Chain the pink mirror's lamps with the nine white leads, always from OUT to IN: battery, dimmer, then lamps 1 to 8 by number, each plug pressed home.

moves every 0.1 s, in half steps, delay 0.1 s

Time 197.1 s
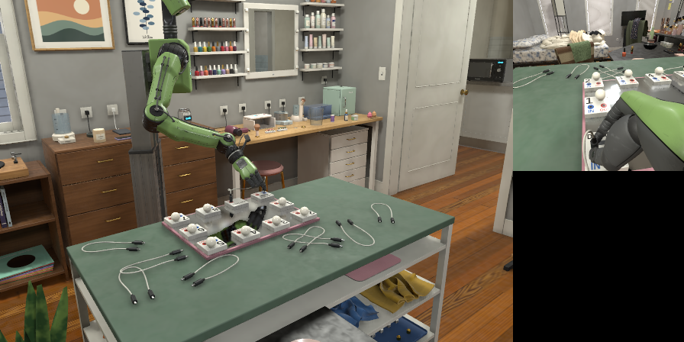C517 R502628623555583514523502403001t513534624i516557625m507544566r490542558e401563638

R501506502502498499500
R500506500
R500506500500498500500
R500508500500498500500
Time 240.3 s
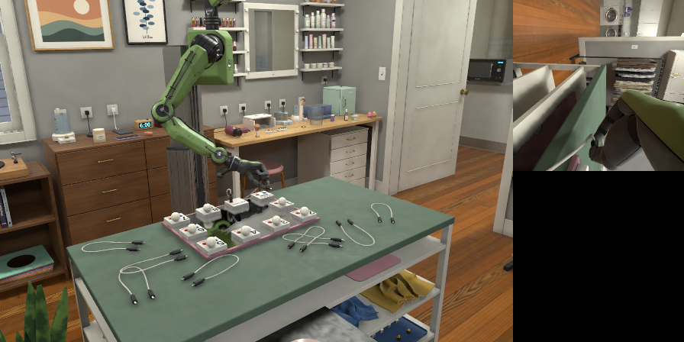C517 R505633638556557440577491563000t514536624i516559625m507544565r490542558e403563665

R498462488538500492500
R500462490539498494500
R500464490539498497500
R500464490540498498500
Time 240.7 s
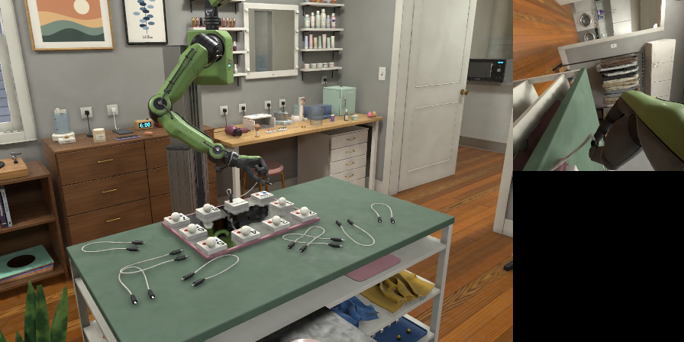C517 R505626636559568456576471558000t514536624i516559625m507544565r490542558e402557656

R500464490540498501500
R500466490539498504500
R501466489538498505500
R501464489538498508500
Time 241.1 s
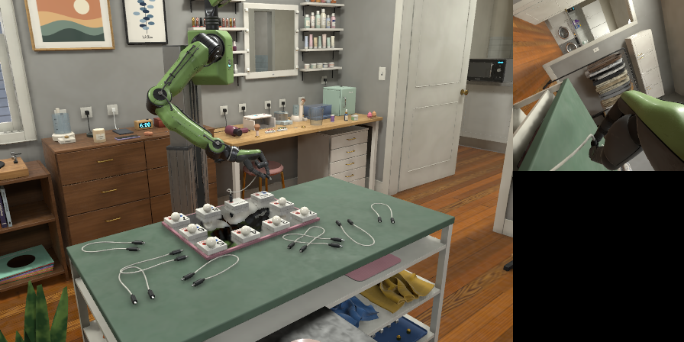C517 R505619635559577478576456549000t514536624i516559625m507544565r490542558e403548646

R501464489537498511500
R502466490537500513500t499504499i501494498m500500501r500500501
R501466489536500515500
R501466489536500515500
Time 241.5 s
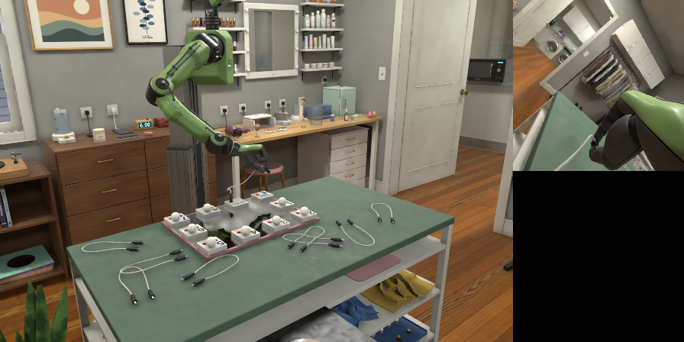C517 R505612634553585500579451537000t513536624i516559625m507544565r490542558e407538638

R501468489535502518500
R501468489534504519500
R501468486532504520500
R501468486532506523500
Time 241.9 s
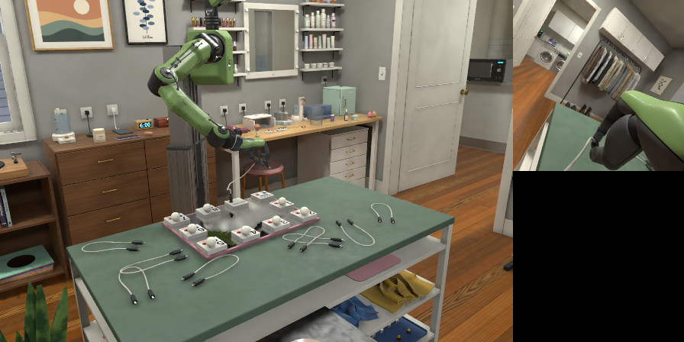C517 R504606632542588521585453524001t513536624i516558625m507544566r490542559e412528631

R501470486530506524500
R501470486529506525500
R501472486527508527500
R503472487527510527500
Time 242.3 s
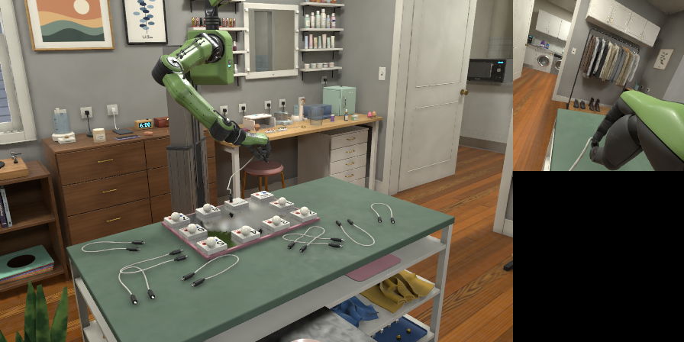C517 R504600630528588538593465511000t513536624i516558625m507544566r490542559e419519625

R503474487526512528500t501505499i500496499
R503476485524512529500
R500482482521514529500
R499486480519516529500
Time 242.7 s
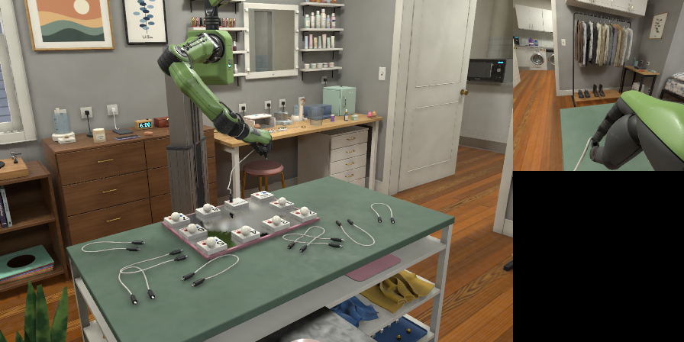C517 R504595627515584552599484498000t513536624i516559625m507544566r490542559e426510622

R498492476517518530500
R496496477513518528500
R499498486507512518500
hold
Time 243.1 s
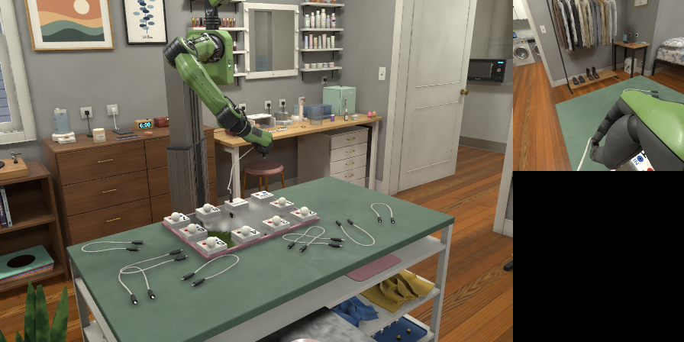C517 R503593623506579560599504486000t513536624i516559625m507544566r490542559e432504620

R500500500
R500500500500500500500
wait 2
R500508500e500508500
R500524500e500524500
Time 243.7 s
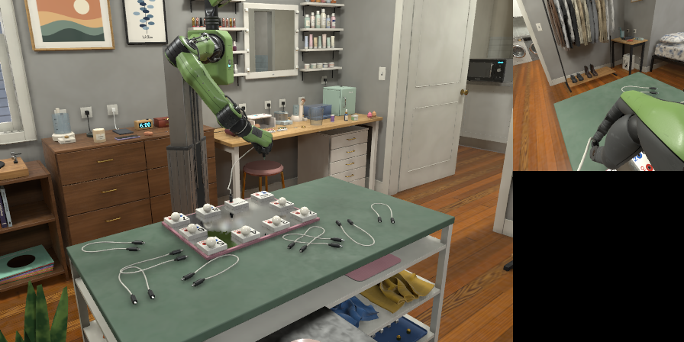C517 R503593623505579561599505485000t513536624i516559625m507544566r490542559e433503620

R500540500e500540500
R502554499e497548500
R503562500e496552501
R503556500e497550500
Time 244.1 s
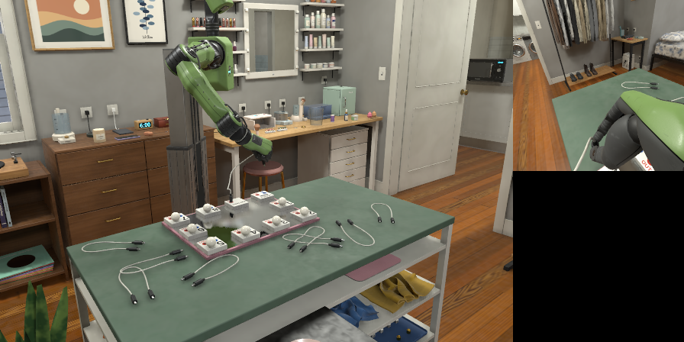C517 R503602622506580560599505484000t513536624i516559625m507544566r490542559e433510620

R503552500e500548500
R503548497e500546500
R502546499e500546500
R502536499e503542500
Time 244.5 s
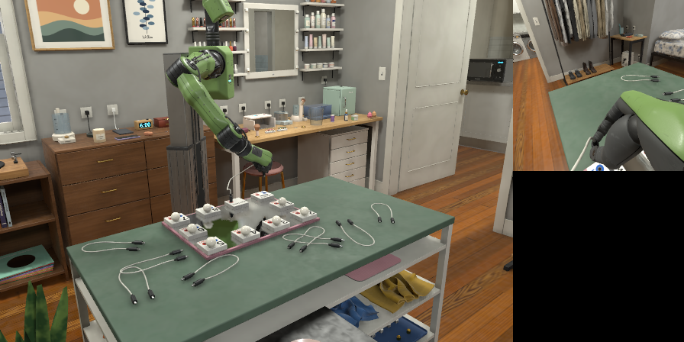C517 R503612623506580560599505484000t513536624i516559625m507544566r490542559e433521620

R503520500e503524500
hold
hold
hold
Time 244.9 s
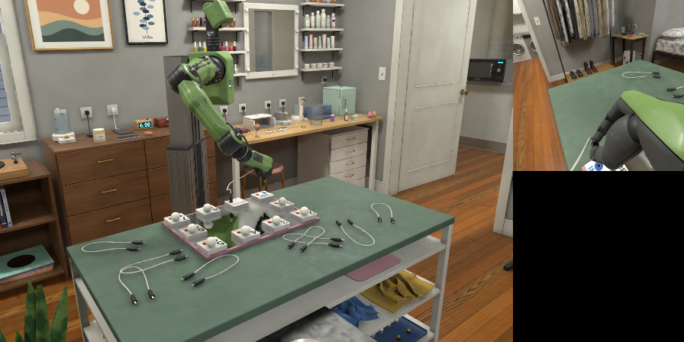C517 R503616622505579561599505485000t513536624i516559625m507544566r490542559e433526620

hold
R500510500498506507500
R501520502496512514500t502506498i501493498
R503524503494514518500m500501499r500500499
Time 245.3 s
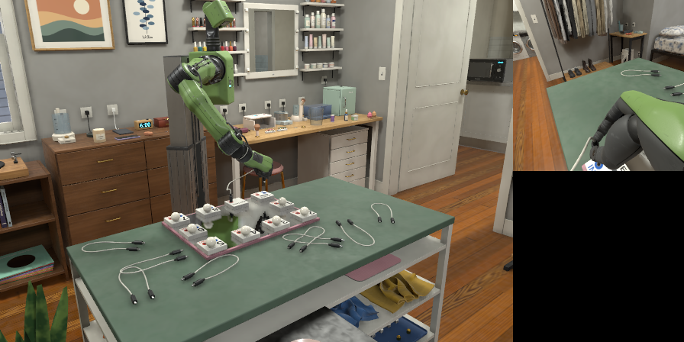C517 R503617622504580560598508482000t513536624i516559625m507544566r490542559e433526620

R501524502494516518500
R500528500496524511500i501493498m500501499r500500498
R497532500498532504500m500500499
R496528501500532500500
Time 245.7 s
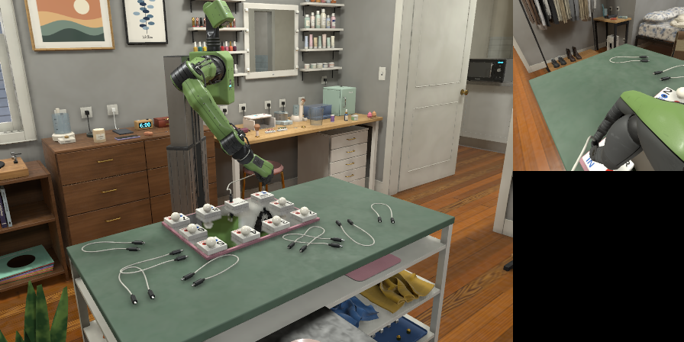C517 R503623623505582557593517468000t513536623i516559625m507545565r490542557e436524620

R496520501500524500500
R498510501498512501500
R501504502
hold
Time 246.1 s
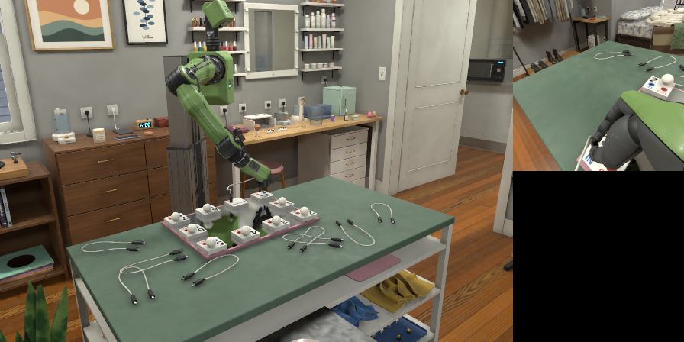C517 R503626623513582556588517455000t513536624i516559625m507545564r490542557e431528621

R500500500499500498500
hold
hold
hold
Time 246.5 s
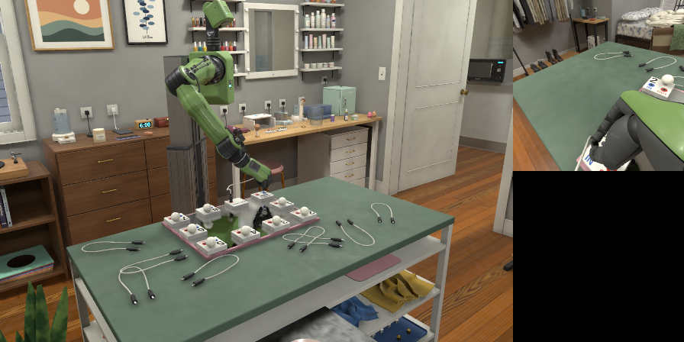C517 R503626623513582555588516455000t513536624i516559625m507545564r490542557e431528621

hold
R501502502500504503500
R501504502498506504500
R501504502498506504500
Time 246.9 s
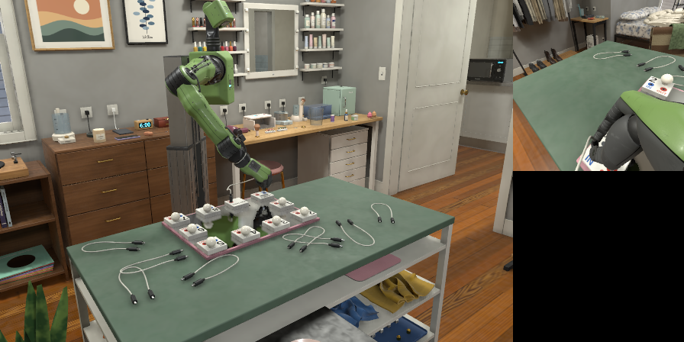C517 R503627623513582555587517454000t513536624i516559625m507545564r490542557e431528621

R500504503498506501500
R500504503500508500500
R498506501500508500500
R497504500500506500500t501508498i502491497m500500499
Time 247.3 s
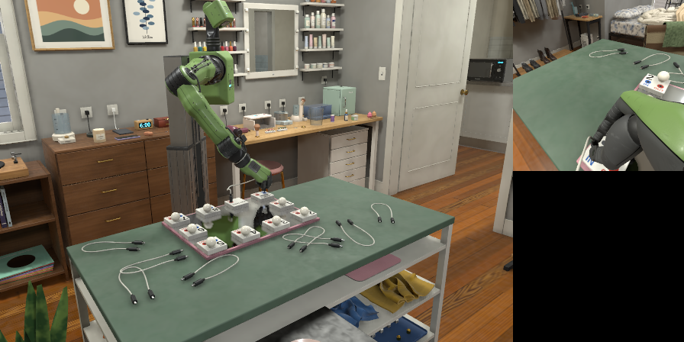C517 R503628623515583554584518449000t514536624i516559625m507545564r490542557e431528621

Rt501510497i502490496r500501499
Rt501512496i502488496
Rt501514496i502487496
Rt501517494i502485494
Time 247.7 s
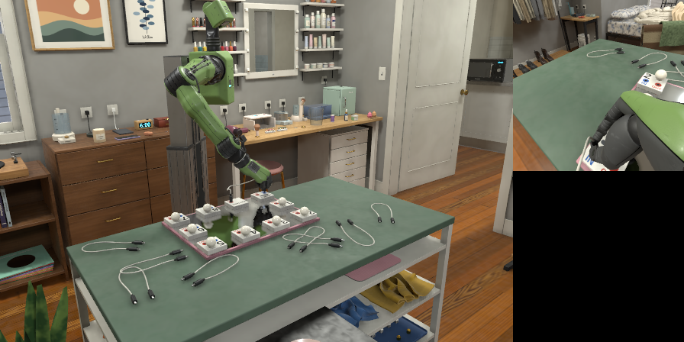C517 R503628623516583554584518448000t514536624i517558625m507545563r490543556e430529621

R498502501500502500500i502484494
R498504501500506500500
R497506500498508501500
R497508500498508501500
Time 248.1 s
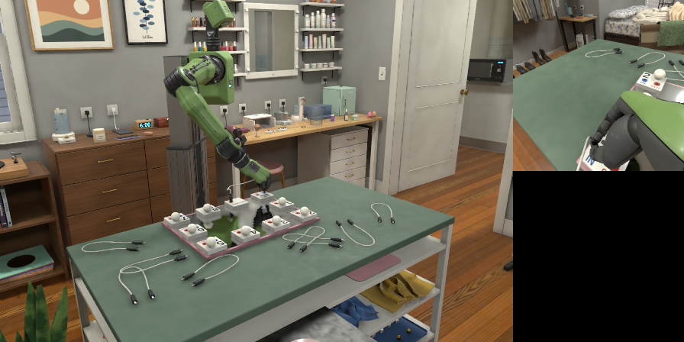C517 R503628623517583554582518446000t513537624i516557625m507545563r490543556e430529621

hold
hold
hold
R497502500
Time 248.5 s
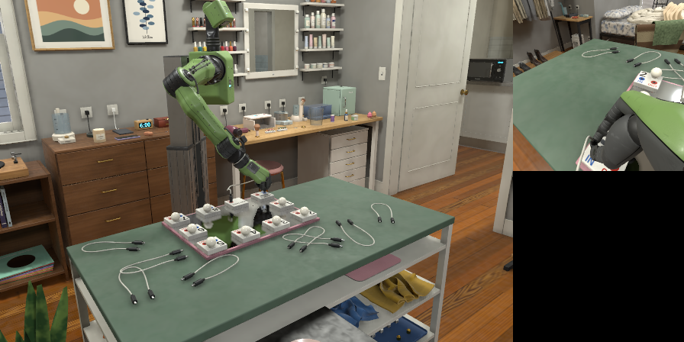C517 R503629623519583553581518444000t513537624i516557625m507544563r490543556e429529621

Rt502511496i501489496
R500502500t501504499i501496499
R500502500t500499500i500501500
Rt500498500i500502500
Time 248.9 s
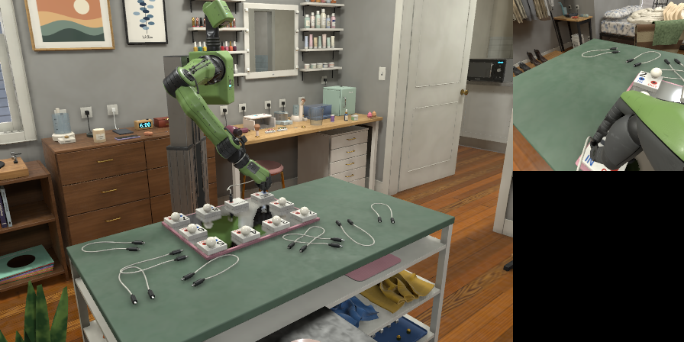C517 R503629623518583553581518444000t512536624i516557625m507544563r490543556e429529621

Rt500497500i499503500
R498500501t500497500i499504500
Rt501497500i500503500m500500501
Rt502497500i500503500m500498504r500498504
